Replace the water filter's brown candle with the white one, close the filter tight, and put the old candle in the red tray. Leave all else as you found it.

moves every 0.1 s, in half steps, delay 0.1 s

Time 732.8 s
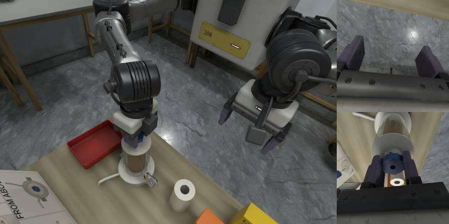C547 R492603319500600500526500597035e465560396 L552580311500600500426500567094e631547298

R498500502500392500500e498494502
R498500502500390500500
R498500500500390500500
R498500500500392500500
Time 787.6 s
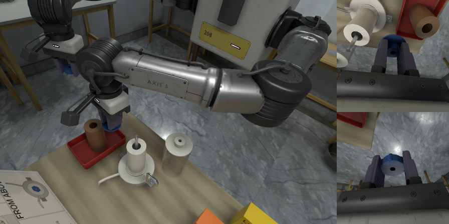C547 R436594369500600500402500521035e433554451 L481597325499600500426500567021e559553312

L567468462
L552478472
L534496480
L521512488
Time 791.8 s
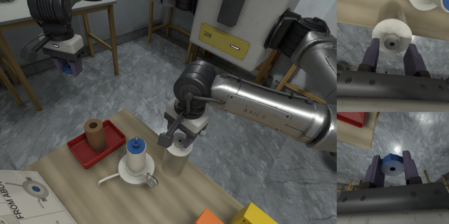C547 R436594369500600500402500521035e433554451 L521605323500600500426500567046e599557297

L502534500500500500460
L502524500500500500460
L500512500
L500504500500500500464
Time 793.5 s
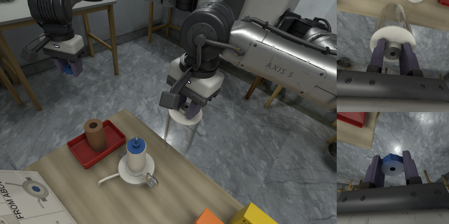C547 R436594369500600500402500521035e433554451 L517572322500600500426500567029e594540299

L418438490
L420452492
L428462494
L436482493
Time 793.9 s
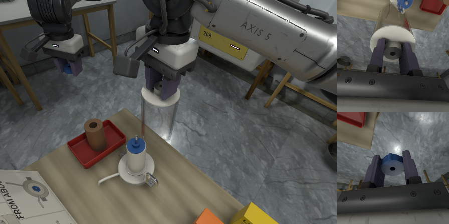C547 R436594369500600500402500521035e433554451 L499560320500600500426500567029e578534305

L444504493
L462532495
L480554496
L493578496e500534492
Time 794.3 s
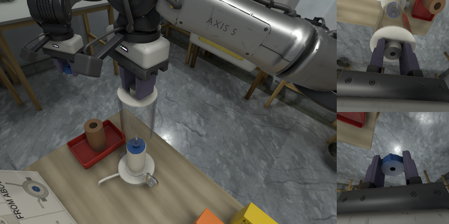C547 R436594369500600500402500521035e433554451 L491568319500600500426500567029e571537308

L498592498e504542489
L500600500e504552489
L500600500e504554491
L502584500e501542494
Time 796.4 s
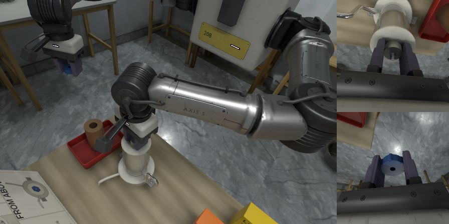C547 R436594369500600500402500521035e433554451 L492607319500600500426500567029e572558305

hold
hold
hold
R512500490 L502484502
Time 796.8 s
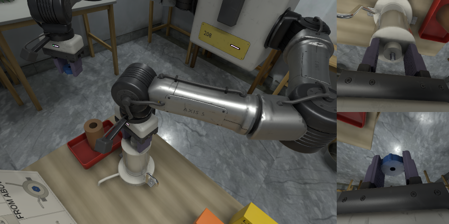C547 R436594369500600500402500521035e433554451 L492607319500600500426500567046e572558305

R532500472 L504460509
R552502451 L513446525500500500540e507464497
R566502436 L527452548500500500540
R575502431 L537466571500500500540
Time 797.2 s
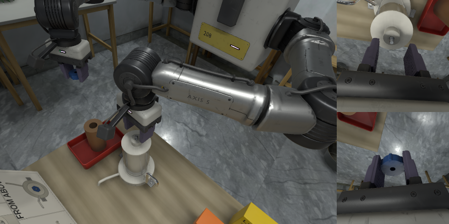C547 R448594358500600500402500521035e436555441 L496597327500600500426500567055e574552304

R577502430e527498424 L544480586500500500540
R577504432e532494423 L547490591500500500534
R575504431 L548492589
R575502429 L546492589
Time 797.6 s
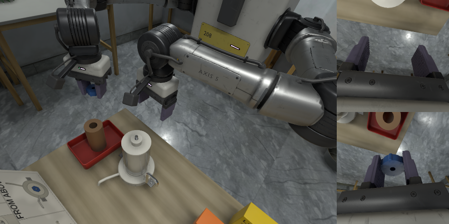C547 R465595343500600500402500521035e443554424 L505594346499600499426500567091e576550303

R575502429 L547490591
R575502431 L543492584e482486511
R577504432 L534494566
R572502433e558492432 L522496541
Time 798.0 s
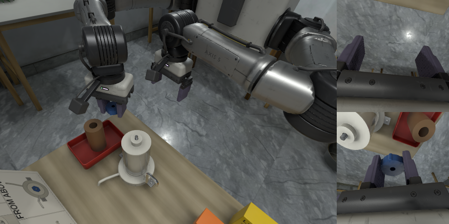C547 R482595328500600500402500521035e454555407 L514592362499600500426500567094e573548305

R565502437 L511498518
R550508451 L501500504
R534522470
R517522487
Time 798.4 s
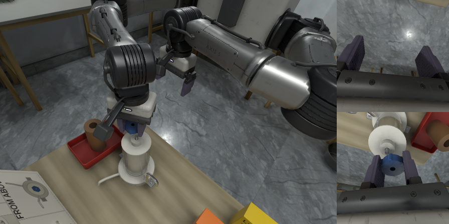C547 R491598319500600500402500521035e465555397 L514592363500600500426500567094e572548305

R505512495
hold
hold
hold
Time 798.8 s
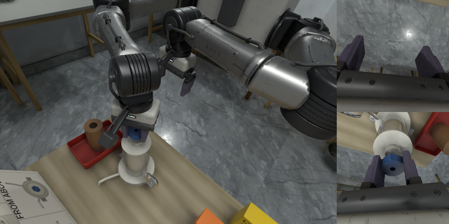C547 R492599319500600500402500521035e465556396 L514592363500600500426500567094e572548305

R500508502
R501516504
R502520502
R500518500
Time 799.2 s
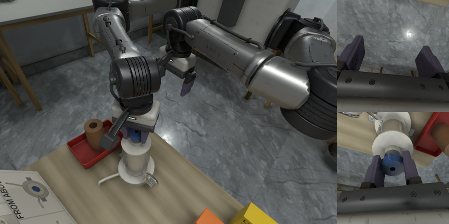C547 R492602319500600500402500521035e465558396 L514592363500600500426500567094e572548305

R500512500
hold
hold
R500506500500546500500
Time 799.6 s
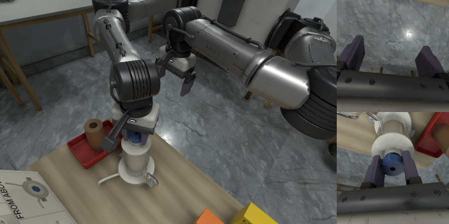C547 R492603319500600500402500521035e465558396 L514592363500600500426500567094e572548305

R500506500500592500500
R500506500502612500500e502500498
R500506502502614500500
R500506502500612500500
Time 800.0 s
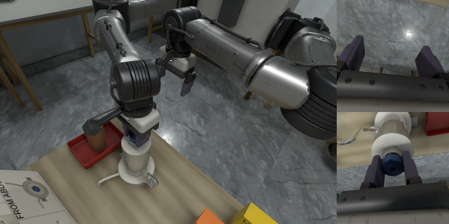C547 R492603319500600500451500587035e465558396 L514592363500600500426500567094e572548305

R500506502500612500500
R500506502502612500500e502500498
R500506502500612500500
R500506502500614500500
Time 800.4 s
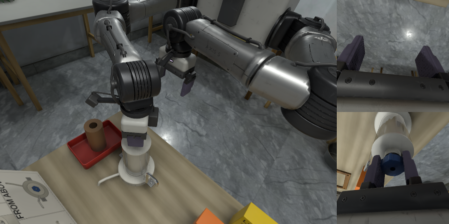C547 R492603319500600500532500595035e465559396 L514592363500600500426500567094e572547305

R499504504500614500500e498502502
R499504504500612500500
R499504504500612498500
R499504504500612500500
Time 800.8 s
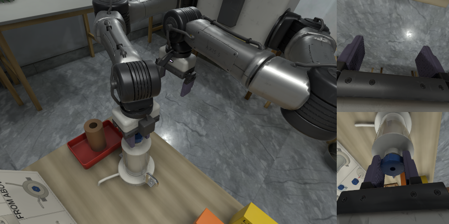C547 R492603318500600500587500549035e465560396 L514592363500600500426500567094e572548305

R499504504500612500500e497500504
R499504504500614500500
R499504504500614500500
R501504504500612500500
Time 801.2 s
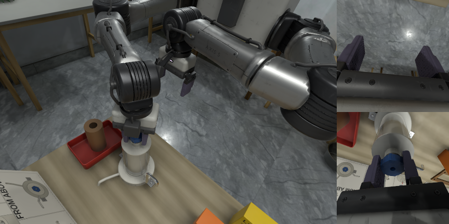C547 R492603318500600500595500468035e465560396 L514592363500600500426500567094e572548305

R501504504500612500500e497502504
R501504504500612500500
R501504504500612500500
R501504504500612500500
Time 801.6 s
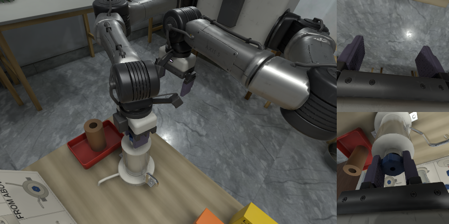C547 R492603319500600500540500408035e465561396 L514592363500600500426500567094e572548305

R502504502500612500500e500506502
R502504502500612500500
R502504502500610500500
R502504502500592500500e497502504
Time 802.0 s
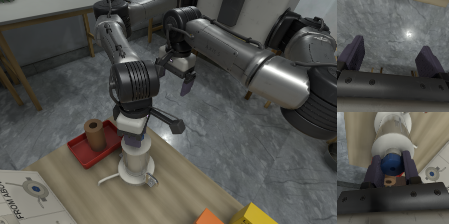C547 R492603319500600500460500409035e466563396 L514592363500600500426500567094e572548305

R502504502500566500513
R502504502500536500500
hold
hold
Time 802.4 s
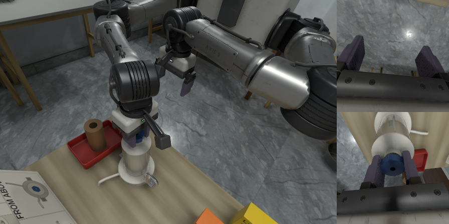C547 R492603319500600500433500425040e465562396 L514592363500600500426500567094e572548305

hold
hold
hold
hold
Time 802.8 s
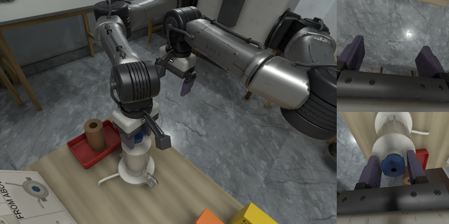C547 R492604319500600500434500425048e465563396 L514592363500600500426500567094e572548305

hold
R500500498500486500500
R499500496500466500500
R498500498500436500500
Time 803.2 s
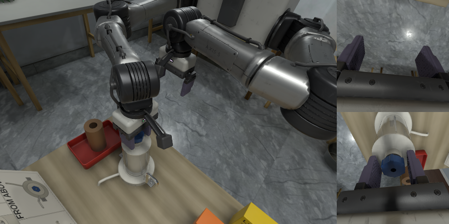C547 R492604319500600500443500418048e466563396 L514592363500600500426500567094e572548305

R500500500500410500500
R500500500500398500500e500490498
R500500500500396500500
R500498500500396500500
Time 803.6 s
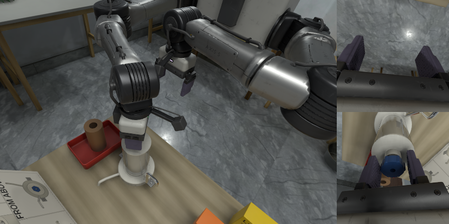C547 R492603319500600500511500401048e466561396 L514592363500600500426500567094e572547305

R500500500500396500500
R500500500500396500500
R500502500500394500500e500492498
R500500500500394500500
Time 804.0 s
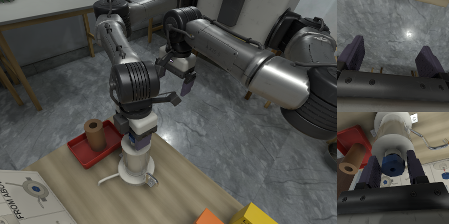C547 R492604319500600500578500438048e466561396 L514592363500600500426500567094e572547305

R500500500500396500500
R500502500500398500500
R502500500500396500500
R500498500500396500500e500494498
